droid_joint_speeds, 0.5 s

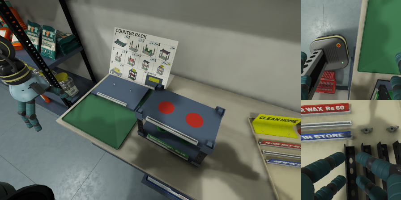R joints 111 126 -120 98 -86 48 -122, 335 -613 965, 58 1 -82, 1 -100 0, 14, tips 19 -15 131, 19 15 131, -19 15 131, -19 -15 131. L joints 98 101 -87 123 -80 99 14, 330 402 1107, -1 -8 -100, 99 -17 0, 112, tips 19 67 131, 19 -66 131, -19 -66 131, -19 66 131. Torso joints 782. Base. Head 12 49. Camera 126 16 1480, 64 14 -75, 21 -98 0

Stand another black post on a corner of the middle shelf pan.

[-0.02, 0.01, 0.02, 0.04, -0.03, 0.00, 0.04, 0.87, 0.000, 0.000, 0.000, 0.000, 0.000, 0.000, 0.000, 0.000, 0.000, 0.000, 0.000, 0.000, 0.00, 0.01, -0.01, -0.02, 0.00, -0.01, -0.04, 0.00, 0.000, 0.000, 0.000, 0.000, 0.000, 0.000, 0.000, 0.000, 0.000, 0.000, 0.000, 0.000, 0.000, -0.050, -0.179, 0.104, 0.00, 0.00]
